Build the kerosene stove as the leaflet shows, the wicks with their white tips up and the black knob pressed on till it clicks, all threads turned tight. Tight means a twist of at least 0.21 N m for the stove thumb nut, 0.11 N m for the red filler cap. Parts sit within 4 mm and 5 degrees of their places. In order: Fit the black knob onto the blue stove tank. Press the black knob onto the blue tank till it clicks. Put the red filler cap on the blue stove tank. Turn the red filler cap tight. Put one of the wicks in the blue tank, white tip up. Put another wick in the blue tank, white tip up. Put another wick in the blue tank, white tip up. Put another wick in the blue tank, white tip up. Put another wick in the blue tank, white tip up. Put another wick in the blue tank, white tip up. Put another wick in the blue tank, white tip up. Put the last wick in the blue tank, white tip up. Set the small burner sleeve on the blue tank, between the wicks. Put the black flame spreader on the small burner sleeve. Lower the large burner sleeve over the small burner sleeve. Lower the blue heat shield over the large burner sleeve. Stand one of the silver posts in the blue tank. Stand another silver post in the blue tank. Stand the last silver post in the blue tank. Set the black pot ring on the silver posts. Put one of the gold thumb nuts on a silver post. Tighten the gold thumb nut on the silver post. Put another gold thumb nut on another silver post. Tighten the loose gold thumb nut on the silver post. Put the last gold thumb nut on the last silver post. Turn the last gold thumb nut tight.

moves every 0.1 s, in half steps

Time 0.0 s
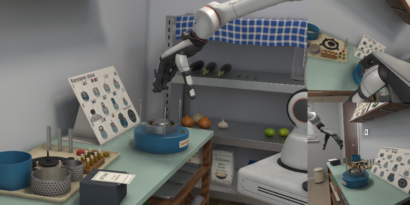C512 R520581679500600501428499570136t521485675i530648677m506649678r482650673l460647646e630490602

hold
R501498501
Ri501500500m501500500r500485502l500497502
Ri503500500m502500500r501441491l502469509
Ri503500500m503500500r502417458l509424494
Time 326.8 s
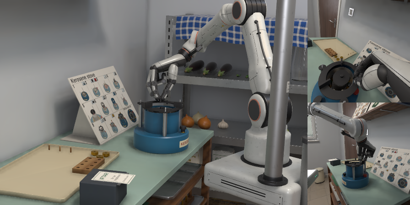C512 R511603759490595470401487494000t520556676i533578677m509578678r485561579l469560572e585512694

R498500501496500502500
R498500501
R499500498497500499500
R502498495
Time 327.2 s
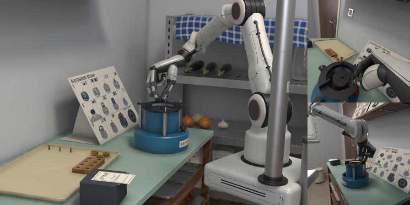C512 R511604759490594468401487494000t520556676i533578677m509578677r485561579l469560572e585512696

R504498494
R504498496
R505498497
R506498499
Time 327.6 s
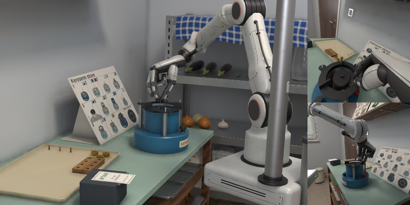C512 R511604759489594469401487494000t520557676i533578677m509578678r485561579l469560572e585512695

R505498502
R504500503
R501500502
R500498500
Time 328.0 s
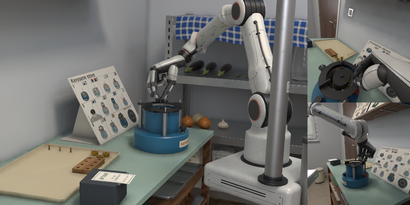C512 R511604759490594468401487494000t520556676i533578677m509578678r485561579l469560572e585512696

R497498499
hold
R503498496
hold
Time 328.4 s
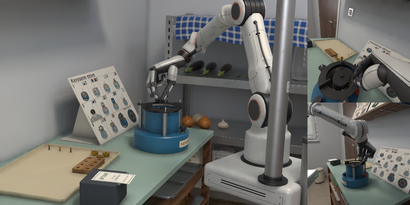C512 R511604759490594468401487494000t520556676i533578677m509578678r485561579l469560572e585513696

Rt505529488
hold
hold
R501498497501500502500t503516494i499492497m500493497
Rt500502500i500499500m500499500
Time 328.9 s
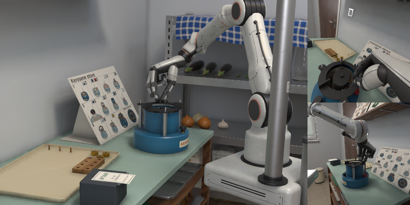C512 R511604759489594469401487494001t521556676i533578678m509578678r485561579l469560572e585512696

Rt500499500i500501500m500501500
Rt500499500i499502500m500502500
Rt500499499i500502499m500502499
Rt500498500i500502500m500502500
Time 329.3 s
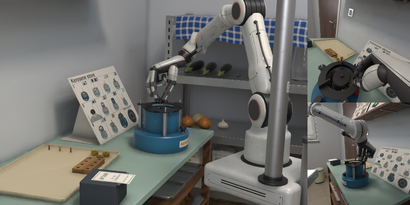C512 R511604759489594469401487494006t520554676i533580677m509581677r485561579l469560572e585512696

Rt500492500i500506500m500506500r500499502l500499502
Rt501491500i500506501m500505500r500497509l501497508
Rt501491500i501504500r500498506l501498505
R504498498t501494500r501496506l501498508
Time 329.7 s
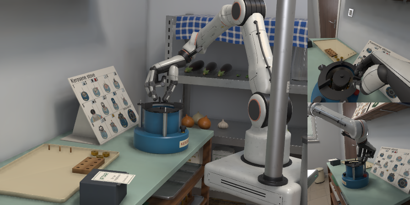C512 R511604759489594469401487494019t521546676i533586678m509586678r486558586l469557578e585512696

Rr501498505l501499506
Rr500498504
Rt500499501r500500503
Rt500500501r500501502l500500501
Rr500501502
Rt500501500r499501502
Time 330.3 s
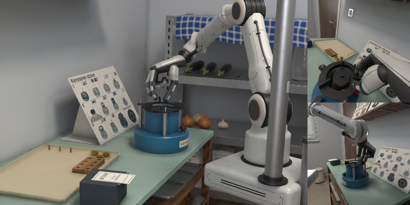C512 R511604759489594469401487494020t522545677i534586678m509586678r486557593l470556584e585512696

hold
Rr500500501
R499498498t499501500
Rt499502500
hold
Rt500501500
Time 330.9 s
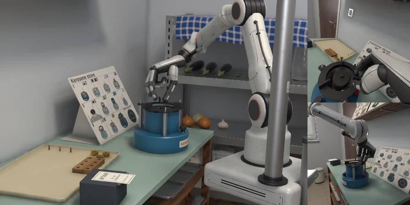C512 R511604759489594469401487494018t521547677i534586678m509586678r486557594l469556584e585512696

hold
hold
R504480498t500494500i500506500m500506500
R501464497t500492500i500509500m500509500
R494454492502498499500
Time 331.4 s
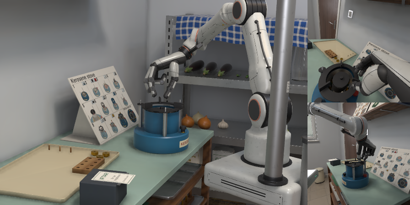C512 R511599759489594469401487494031t521541677i534593677m509593677r486557594l469556584e585512694

R484454481
R464468464504496498500
R446490449505494497500
R431510438508492498500
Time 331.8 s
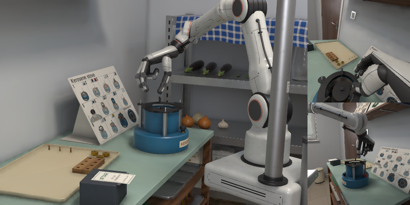C512 R502595751492596472401489490035t521539677i534595678m509595678r486557594l469556584e584509689

R424520433510492497500
R426524432510492497500
R426524432511492499500
R426526432512490501500
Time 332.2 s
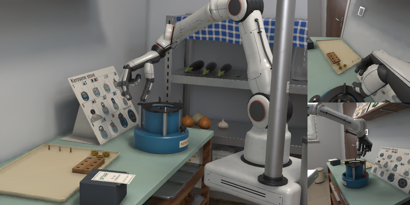C512 R485600736497598479402493482035t521539677i534595678m509595678r486557594l469556584e579508684

R426526432512490501500
R427530434511492499500
R429534435512490501500
R429540435510490502500
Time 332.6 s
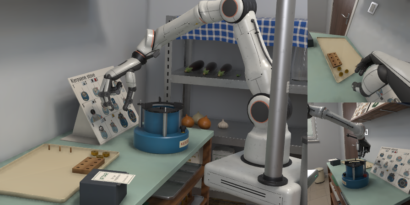C512 R468608722500599487404496474035t521539677i534595678m509595678r486557594l469556584e573509681

R433546437510490502500
R438554442510490502500
R443560448511492504500
R454564456511492504500
